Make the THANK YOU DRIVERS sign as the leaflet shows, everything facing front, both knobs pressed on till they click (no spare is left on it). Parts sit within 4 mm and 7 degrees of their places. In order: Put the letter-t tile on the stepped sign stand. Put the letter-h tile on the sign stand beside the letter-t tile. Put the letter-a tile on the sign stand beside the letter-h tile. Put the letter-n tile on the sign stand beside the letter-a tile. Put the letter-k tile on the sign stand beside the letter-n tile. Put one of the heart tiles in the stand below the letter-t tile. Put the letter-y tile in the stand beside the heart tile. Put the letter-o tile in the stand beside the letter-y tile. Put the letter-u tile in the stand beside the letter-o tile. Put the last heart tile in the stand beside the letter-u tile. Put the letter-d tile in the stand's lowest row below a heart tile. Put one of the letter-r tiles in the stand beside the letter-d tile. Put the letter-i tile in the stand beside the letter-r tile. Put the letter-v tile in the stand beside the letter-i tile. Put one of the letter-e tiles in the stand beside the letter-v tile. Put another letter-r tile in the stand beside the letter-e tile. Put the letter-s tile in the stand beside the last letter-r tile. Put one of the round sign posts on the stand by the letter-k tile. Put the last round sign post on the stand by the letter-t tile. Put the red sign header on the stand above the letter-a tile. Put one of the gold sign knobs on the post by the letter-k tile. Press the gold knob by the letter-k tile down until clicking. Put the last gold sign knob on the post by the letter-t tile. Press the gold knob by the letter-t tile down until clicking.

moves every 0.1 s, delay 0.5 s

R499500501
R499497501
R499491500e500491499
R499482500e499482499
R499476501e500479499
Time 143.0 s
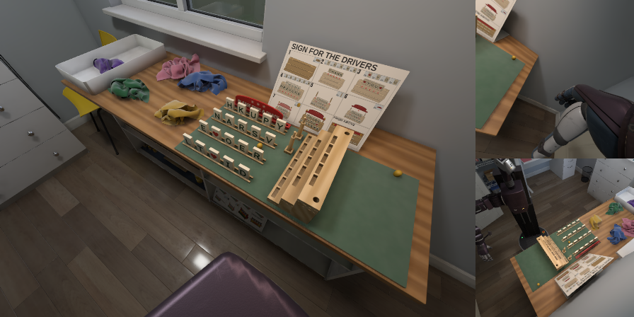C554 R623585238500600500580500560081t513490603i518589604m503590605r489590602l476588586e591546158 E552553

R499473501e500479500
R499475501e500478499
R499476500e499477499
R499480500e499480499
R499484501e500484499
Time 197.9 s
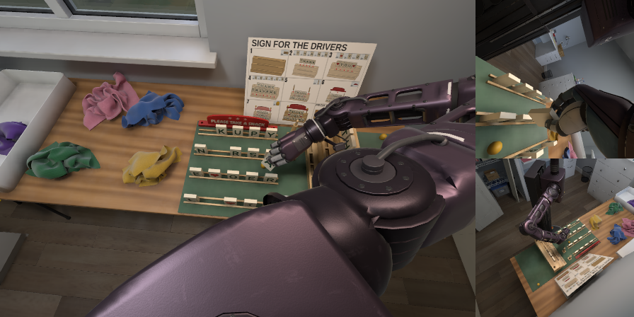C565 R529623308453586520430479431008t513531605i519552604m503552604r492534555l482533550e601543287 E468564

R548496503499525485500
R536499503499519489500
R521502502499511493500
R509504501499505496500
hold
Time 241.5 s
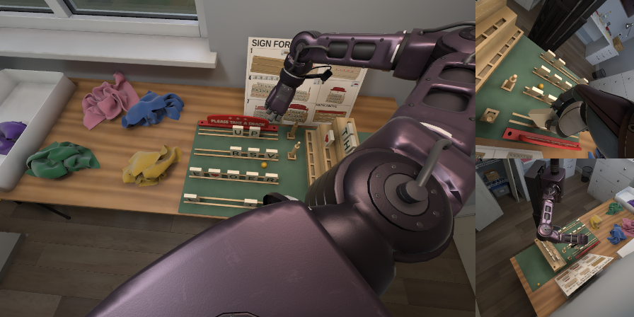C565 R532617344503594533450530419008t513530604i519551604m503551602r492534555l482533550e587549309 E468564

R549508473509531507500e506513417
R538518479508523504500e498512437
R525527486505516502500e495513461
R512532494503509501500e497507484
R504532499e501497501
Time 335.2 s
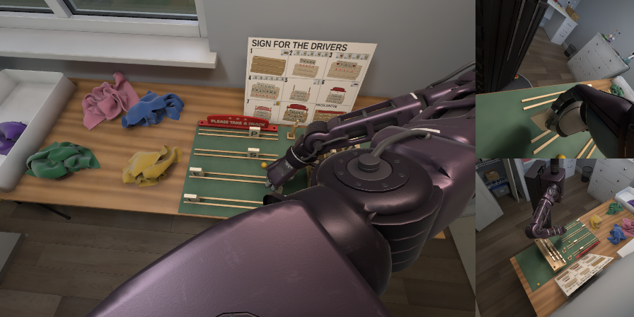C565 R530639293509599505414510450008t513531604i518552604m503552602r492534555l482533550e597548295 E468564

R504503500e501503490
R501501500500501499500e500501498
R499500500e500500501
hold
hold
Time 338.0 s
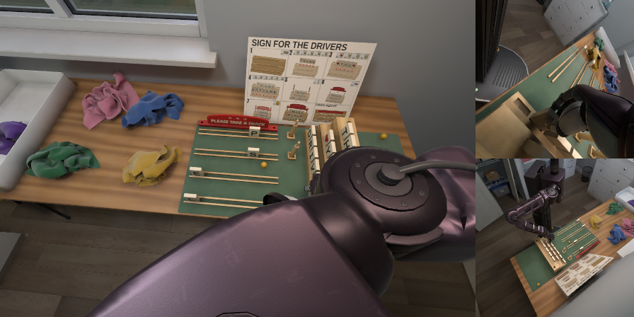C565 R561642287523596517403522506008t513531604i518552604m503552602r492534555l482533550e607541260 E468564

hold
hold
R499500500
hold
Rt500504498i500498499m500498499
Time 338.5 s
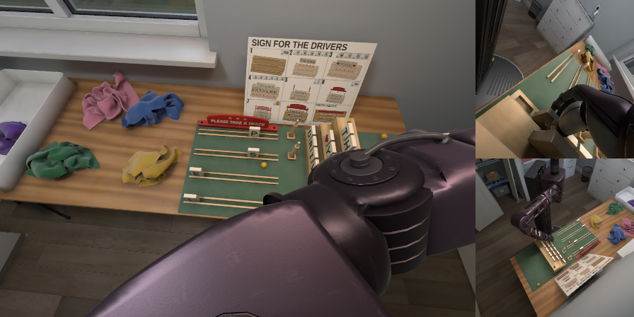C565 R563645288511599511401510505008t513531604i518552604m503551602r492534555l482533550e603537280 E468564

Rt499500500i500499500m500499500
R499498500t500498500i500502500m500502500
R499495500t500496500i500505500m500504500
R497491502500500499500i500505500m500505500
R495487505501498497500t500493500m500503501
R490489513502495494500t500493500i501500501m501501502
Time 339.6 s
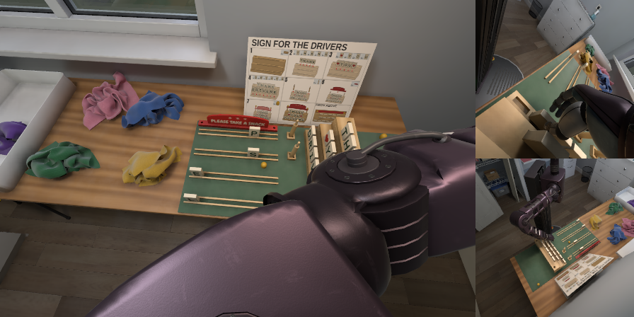C565 R563642289512599512401512504018t512526604i518557604m503556603r492534555l482533550e602533279 E468564

R463502531502468499500
R462497523497464504500
R460493520493462507500
R459492519490461507500
R458492518489460506500
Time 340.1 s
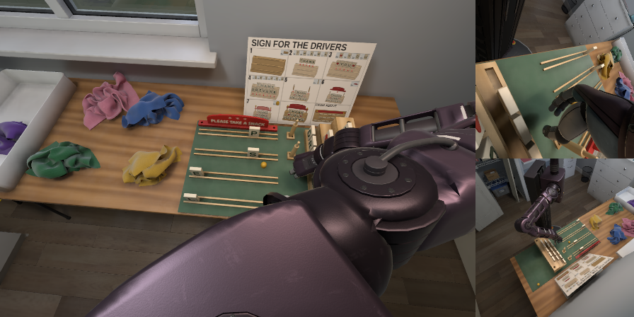C565 R553643305528593525407533482025t512521604i520558605m505558605r492534555l482533550e601545287 E468564

R459493518488461505500
R464495516489467504500
R471499512491474502500e462510528
R481502507494482500500
R489503504498490500500
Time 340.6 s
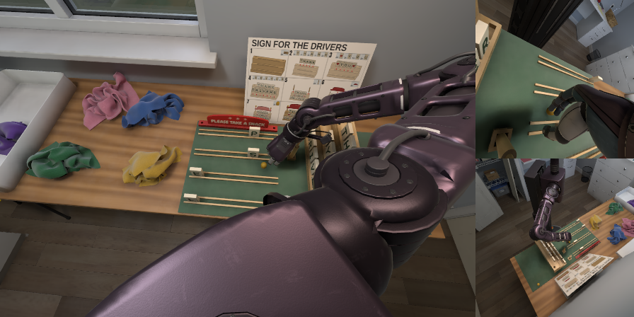C565 R531642321503595531439526425025t512521604i520558605m505558605r492534555l482533550e590554305 E468564

R495503501499496500500
hold
hold
hold
hold
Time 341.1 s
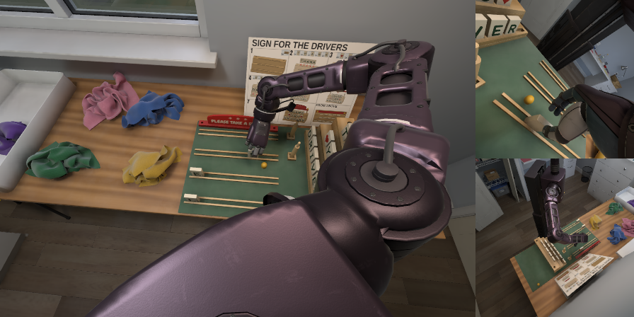C565 R515640327485598509486507401025t512521604i520558605m505558605r492534555l482533550e571561321 E468564

hold
R500500499
R500500498
hold
R500499499
hold
R500500499
R500504499
R500507500501500499500
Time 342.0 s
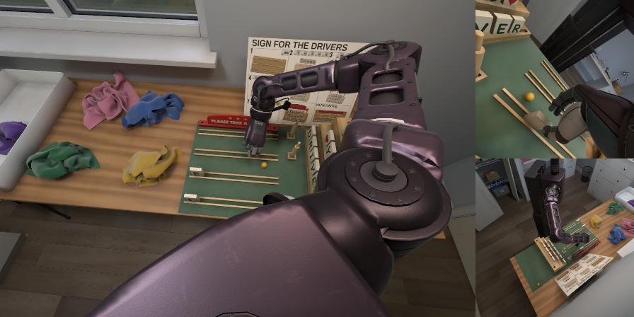C565 R514641328485599508490506401025t512521604i520558605m505558605r492534555l482533550e569562322 E468564

R499511500
R499513500
R500512499
R500508499
R500504499
hold
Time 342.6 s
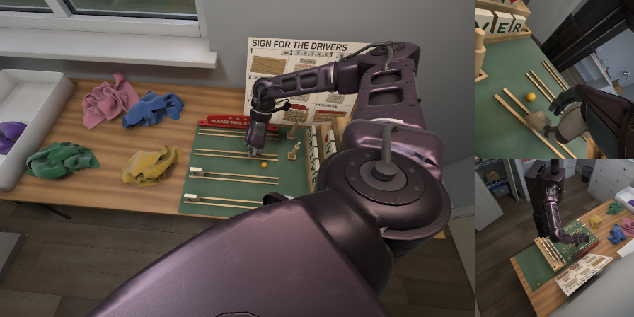C565 R514643328485599508490507401025t512521604i520558605m505558605r492534555l482533550e569562322 E468564

hold
hold
Rt500501501i499498500m499498500
Rt500504500i499496499m499496499
Rt500505500i499496499
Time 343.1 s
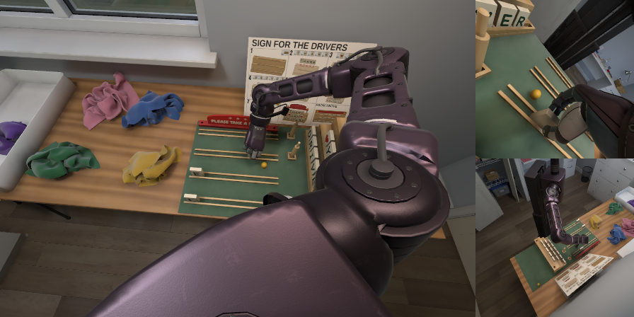C565 R514648328486599509490507401025t512521604i520558605m505558605r492534555l482533550e567565323 E468564

Rt501506500i499496499m499496499
Rt501506500i500496499m499496499
Rt501506499i500496499m499496498
Rt501507499i500496499m500496499
Rt501508498i499496499m500496498
Rm500496498
Rt500508498
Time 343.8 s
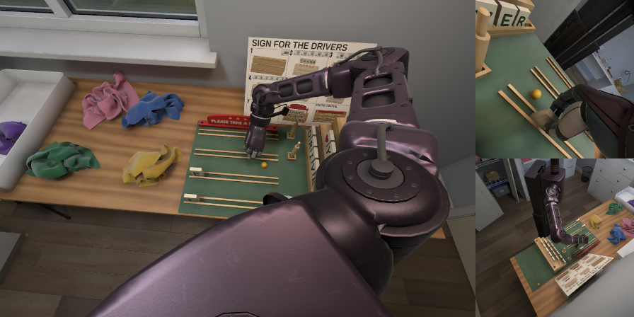C565 R514648328486599509490507401015t513526604i518553604m504554604r492534555l482533550e567565323 E468564

Rt499508498
Rm500497499
R499499499
R499496499
R499492499
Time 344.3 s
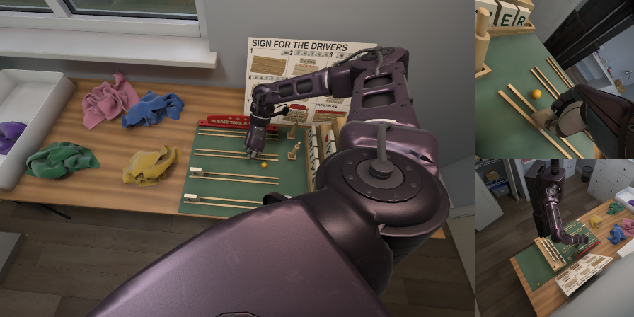C565 R514648328486599509490507401009t513530604i518551604m504551603r492534555l482533550e567565323 E468564

R498486497499502501500
R497482495498505503500
R494482491495512505500
R490485485492518508500
R487491479491524513500
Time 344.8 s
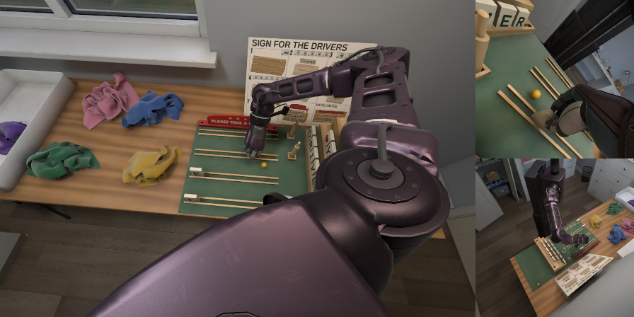C565 R514647328486599509490507401008t513530604i518551604m503551603r492534555l482533550e567565323 E468564

R484495476490529517500
R483498474492530519500
R483499473494530520500
R485499475497527519500
R487499477499524516500
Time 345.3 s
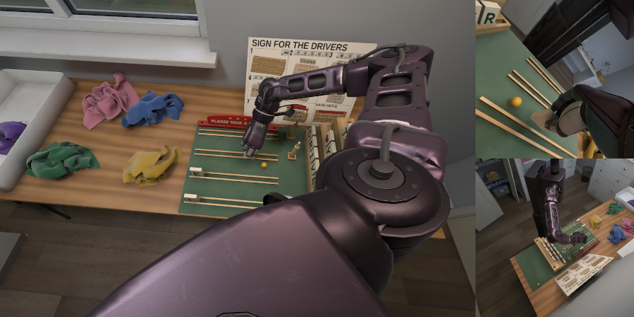C565 R510639323477597504470497405008t513530604i518551604m503551603r492534555l482533550e573562320 E468564

R488500480501522514500
R492500484502519513500
R495501487503517511500e511514481
R500501490502518511500e510513481
R511500496501520511500e512507479
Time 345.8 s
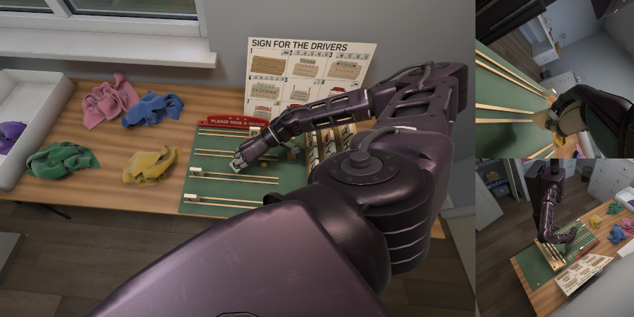C565 R501638311450586513432471432008t513530604i518551604m503551603r492534555l482533550e584563310 E468564

R524500500499521509500
R537499496494519505500
R544498487489515500500
R546496472485511495500
R545496460482509491500
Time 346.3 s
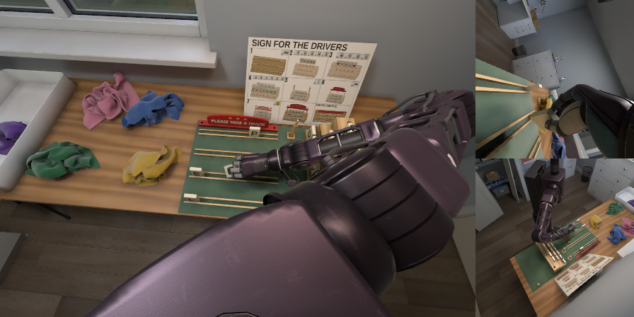C565 R499637304441573534421456457008t513530604i518551604m503551603r492534555l482533550e590569300 E468564

R544496455481507488500
R544496457482505485500
R543496464484504480500
R543497472488504474500
R540499482492503468500
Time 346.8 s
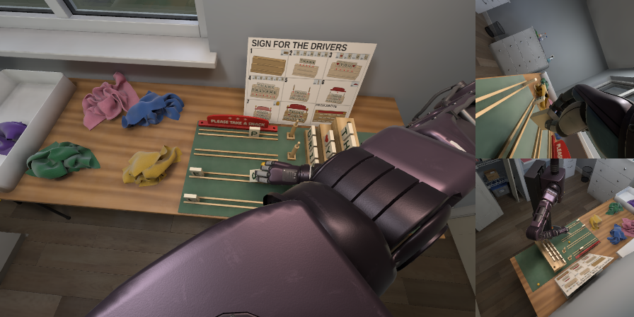C565 R520636297451579537414451489008t513530604i518551604m503551603r492534555l482533550e595558297 E468564

R537501489495502466500
R529503494497501470500
R522504496499501477500
R513505497499500486500
R506504498499500493500
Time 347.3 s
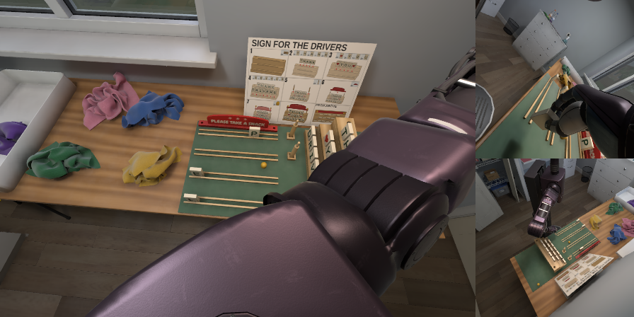C565 R542635279480596518403478507008t513530604i518551604m503551603r492534555l482533550e592542302 E468564

hold
R499500500
hold
hold
hold
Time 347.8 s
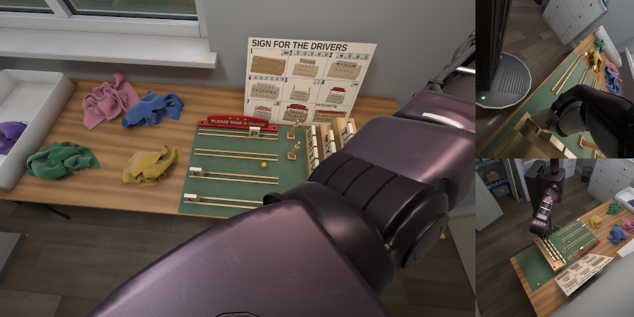C565 R558637275527596512404526510008t513530604i518551604m503551603r492534555l482533550e589537305 E468564

hold
R498500500
R498500501
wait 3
R500504500502500499500
R502508500503499499500
R503510500504498499500
R503509500504499498500
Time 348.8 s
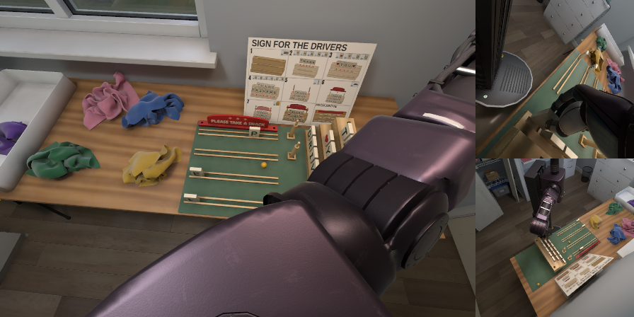C565 R558638275528595512404526510008t513530604i518551604m503551603r492534555l482533550e589537305 E468564

R501507500
R499504500
R497502499
R497501499
R498501499500500502500
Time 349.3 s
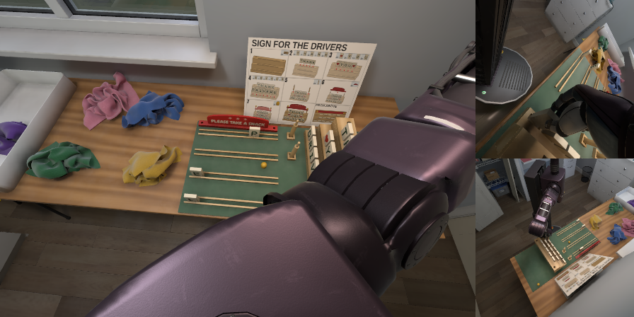C565 R560640275528595516404527510008t513530604i518551604m503551603r492534555l482533550e591540304 E468564

R499501499499500504500
R503502501498500508500
R506503503497500511500
R506505502496500510500
R503507502496500506500
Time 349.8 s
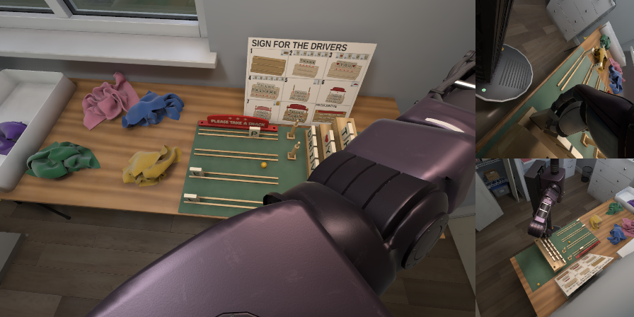C565 R560643275529594518405528510008t513530604i518551604m503551603r492534555l482533550e592543302 E468564

R501505501
hold
hold
Rt500506498i500497499m500497499
R499499500t500502500i500499500m500499500
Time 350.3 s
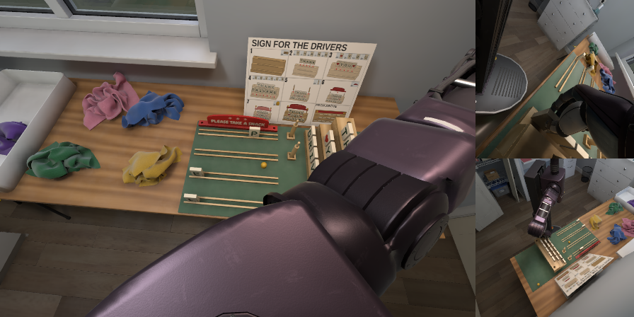C565 R562645276515598513401514509008t512530604i518551604m503551603r492534555l482533550e592542302 E468564

R499496500t500499500i500501500m500501500
R499492500t500497500i500503500m500503500
R498487500t500495500i500505500m500505500
R498485500t500490500i501508501m501508501
R499486499t500493500i501504501m501504502
R499490500m502502502
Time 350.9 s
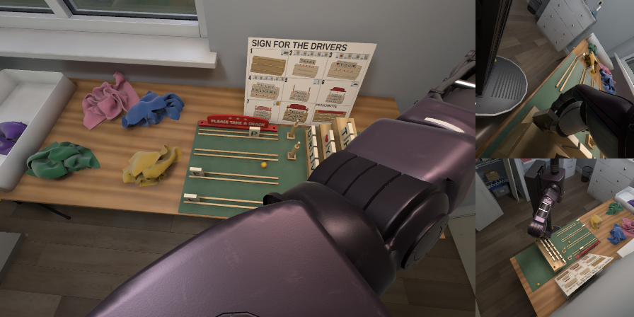C565 R562646276514598512401513509009t512530605i518551604m503551603r492534555l482533550e592542302 E468564

R499494500m501500501
Ri501500500m501500500
hold
hold
R499496500t500497500i500503500m500503500
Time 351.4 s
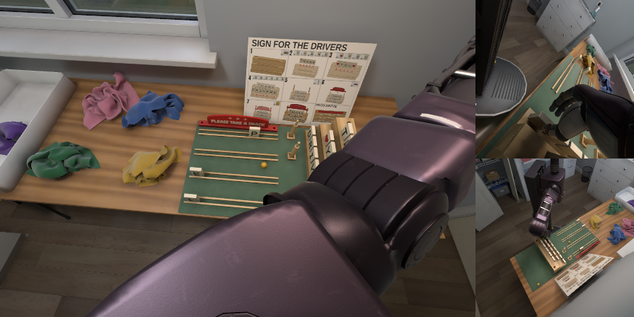C565 R562640276514598512401513509025t512521605i519559605m504558604r492534555l482533550e590537305 E468564

R499492501500500501500
R498486508500502503500m500503500
R498481517498505506500
R496480532497509511500
R494482546497512514500
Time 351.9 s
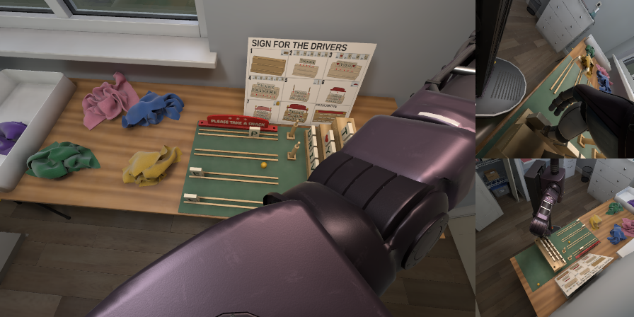C565 R562638276514598512401513509026t512520605i520558605m505558605r492534555l482533550e589536305 E468564

R490487557496514513500e484482507
R486493564496515509500e485486507
R482498566496513503500e486489507
R480502562497510497500e486492508
R482506552497508495500
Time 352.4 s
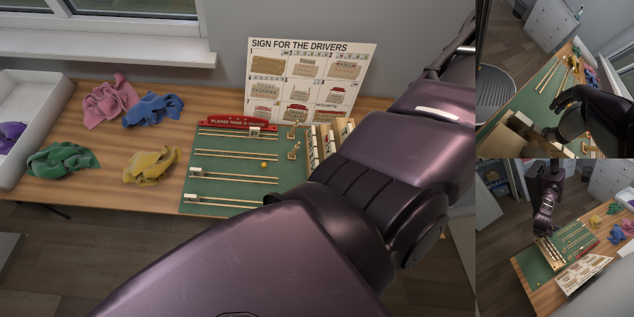C565 R561630286503600509402501518032t512518605i520561605m505562605r492534555l482533550e584527309 E468564

R485509538498506496500
R491509522499504498500
R496507510500502499500
R499504503
hold
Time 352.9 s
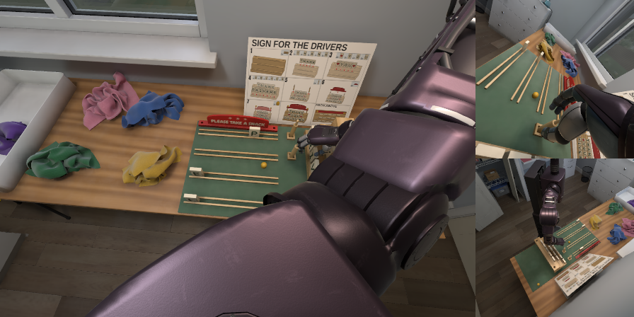C565 R553628318497600502408496539032t512517605i520561605m505562605r492534555l482533550e576519312 E468564

hold
hold
hold
hold
R499500498
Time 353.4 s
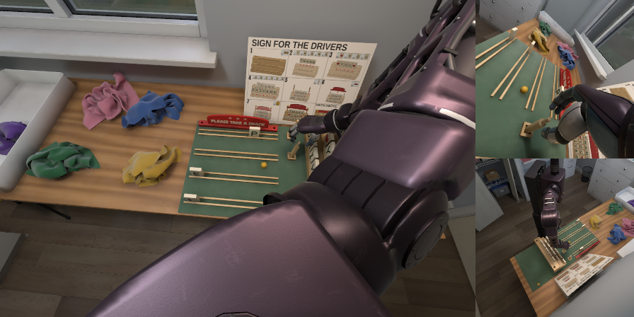C565 R550631327500600500410500543032t512517605i520561605m505562605r492534555l482533550e575522314 E468564

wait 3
R499503500
R499508500
R499512500
R500515500499501499500
R500515500e505516501
R499514500500500500500
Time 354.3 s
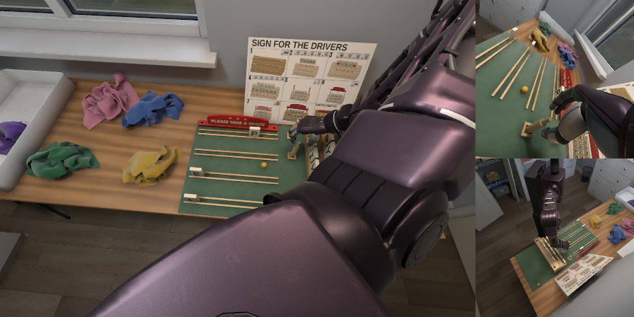C565 R550631326500600501410500543032t512517605i520561605m505562605r492534555l482533550e575522314 E468564

R498511499
R499508499
R500505499
hold
hold
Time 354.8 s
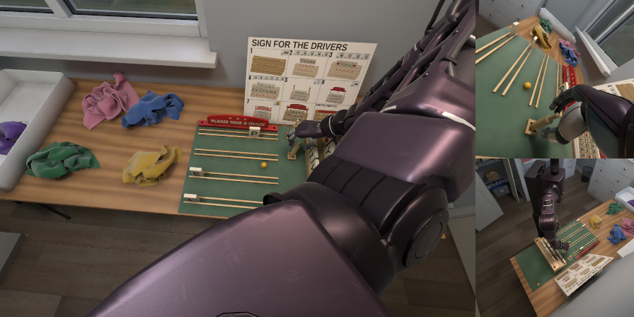C565 R551638327501600499410501544032t512517605i520561605m505562605r492534555l482533550e579528314 E468564

hold
Rt500503500i499498500m499498500
Rt500506500i499496499m499496499
hold
Rt501506499i500496499m499496499
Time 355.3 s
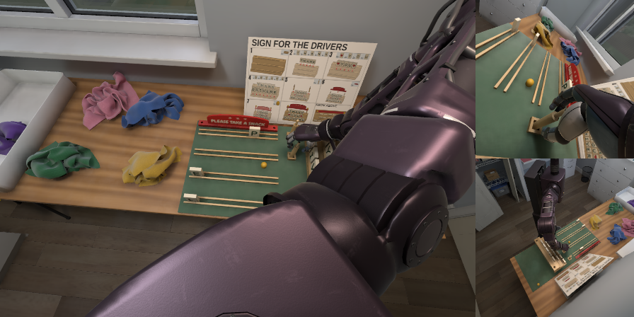C565 R551642327500600500410500543032t512517605i520561605m505562605r492534555l482533550e581533313 E468564

Rt501507499i500496499m499496499
Rt501506499
Rt501505500i500496499m500496499
Rt501505500i500496499m500496499
Rt501505500
Rt501507499i499496499m500497499
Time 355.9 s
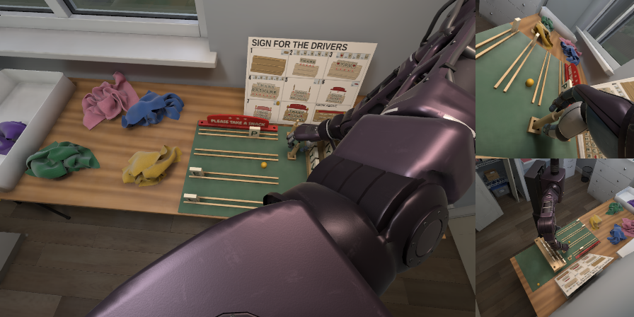C565 R551642327500600500410500543020t513524604i519557604m504557604r492534555l482533550e581533313 E468564

Rt500507499m500497499
Rt499507498
R499499500t499507498
R499496500
R499491499
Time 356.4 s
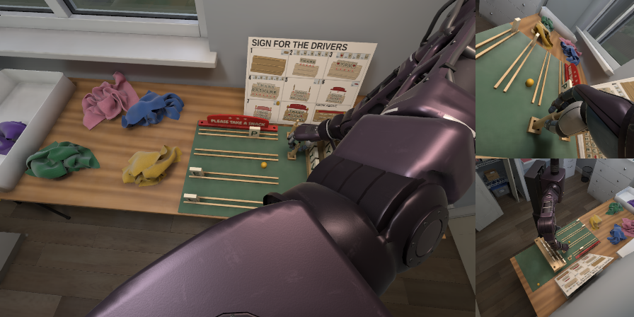C565 R551642327500600500410500543010t514530604i519552603m503553603r492534555l482533550e581532313 E468564

R499484498
R500478495499500500500
R502473487497498501500
R506471477494496502500e478472505
R511473464490495503500e478477506
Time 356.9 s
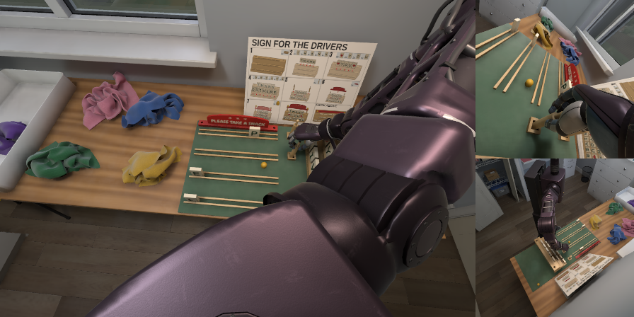C565 R551641327500600500410500543009t513531605i518552603m503553603r492534555l482533550e580532313 E468564

R514476451487493504500e482484505
R517478443485491504500e486492505
R519480440484490503500e489498506
R524480442486488500500e490499506
R529480448490485496500e491499505
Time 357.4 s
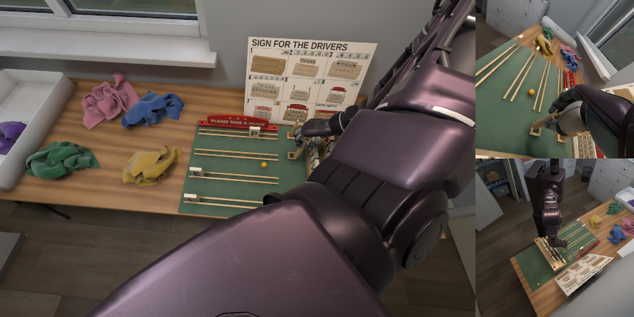C565 R553628320498600494408501540009t513531605i518552603m503553603r492534555l482533550e573520315 E468564

R536481456496481490500e491494502
R541484464502479486500e495490498
R539489473505480486500
R532495482506483488500
R520500490504489492500
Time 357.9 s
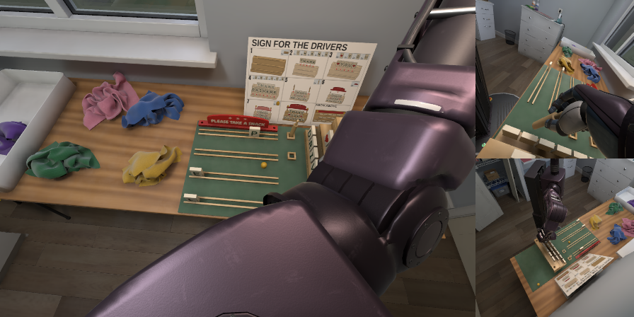C565 R563616290498596471403505523009t513531605i518552603m503553603r492534555l482533550e566514317 E468564

R510502495502495496500
R503502498501498498500
hold
hold
hold
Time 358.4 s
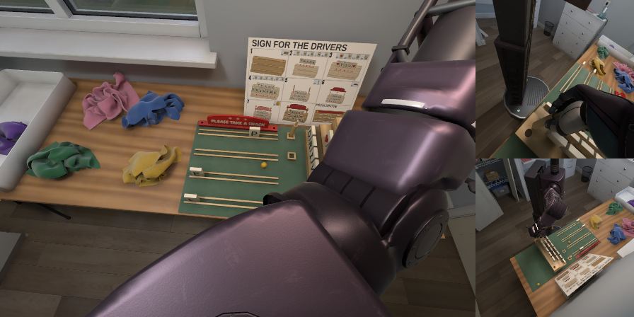C565 R583611276527594480404526492009t513531605i518552603m503553603r492534555l482533550e566510315 E468564

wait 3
R499499500
hold
hold
R499500500
R499501500
R501504498
R503507497
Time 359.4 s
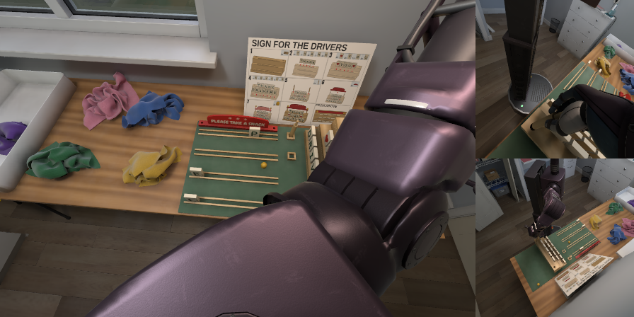C565 R584612275530594482405528490009t513531605i518552603m503553603r492534555l482533550e567509313 E468564

R502507498
R500505500
R498503501
R497501501500500500500
R499500499502500503500
R502499497505500507500
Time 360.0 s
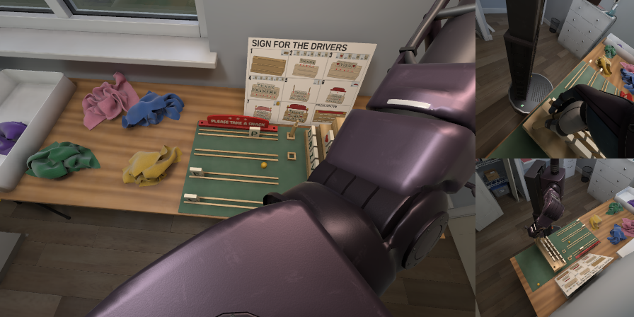C565 R585614275529594482405528490009t513531605i518552603m503553603r492534555l482533550e569511313 E468564

R506499494507500510500
R508500493508500511500
R508501493508500511500
R508502493507500510500
R506505495506500508500
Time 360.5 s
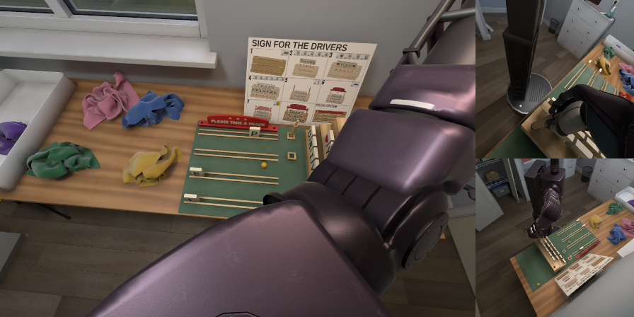C565 R585615275527595484404526491009t513531605i518552603m503553603r492534555l482533550e571512312 E468564

R503509497504500505500
R501511498
R499511499
R499507500500500500500
hold
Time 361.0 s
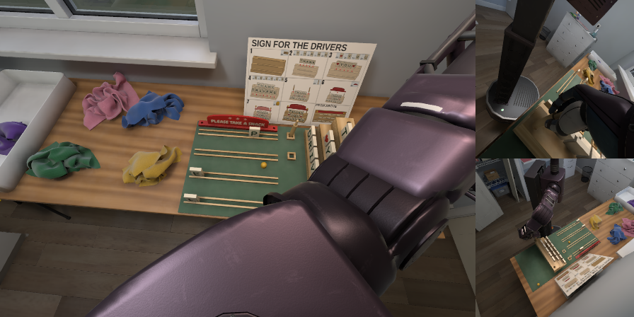C565 R589616272508600497401508493009t513531605i518552603m503553603r492534555l482533550e580517307 E468564

hold
hold
Rt500503499i500498499m500498499
R499499500t500501500i500499500m500499500
R499496500t500498500i500502500m500502500
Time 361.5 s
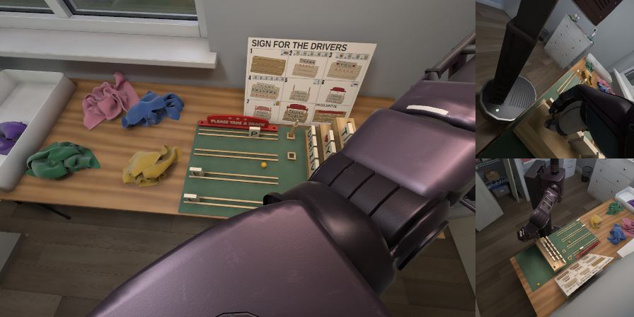C565 R590620272504600500400504493009t513531605i518552603m503553603r492534555l482533550e585522305 E468564

R498491500t500496500i500505501m500505501
R497484502t500486499i500511501m500510500
R495479505500502501500i501511501m501509501
R490480515499506504500t500491500i501505501m502504501
R484487526498509506500i501499501m502500501e487492508
R477499540497514509500
R471509549498518511500i500499500
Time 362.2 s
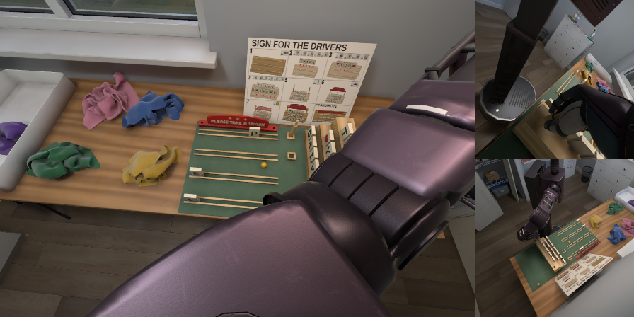C565 R590619272504600500400504493012t513529605i518553603m503554604r492534555l482533550e584521305 E468564

R468516555499520512500
R467518557500521512500
R468518558500519508500e505511501
R469516559501517504500e501508503
R469514561501515498500e498503504
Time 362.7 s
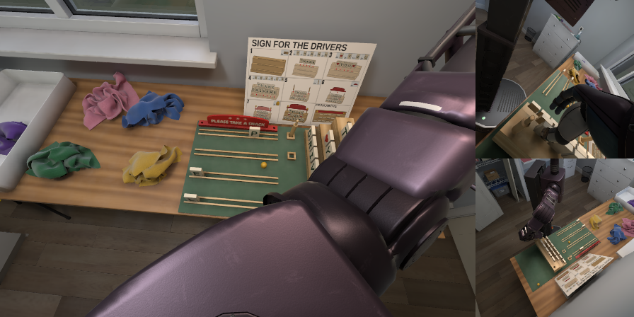C565 R584612282496600497400496506033t513516605i520561605m505562605r492534555l482533550e578515308 E468564

R471513562501513493500e495502506
R473512561500510489500e491502509
R475512558499509488500e490506511
R479513548499508490500e491510512
R484513537500506492500
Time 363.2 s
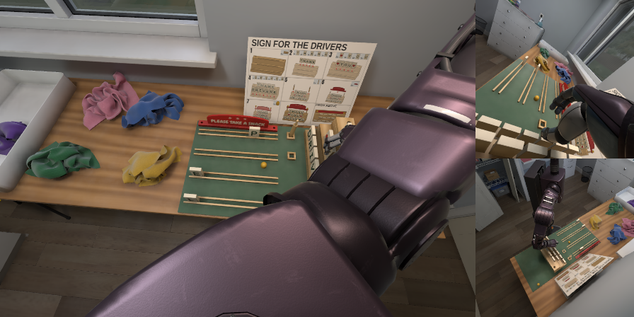C565 R567620312479598500410481539033t513516605i519562605m505562605r492534555l482533550e580519309 E468564

R491511522500504495500
R496508510
R499504502
hold
hold
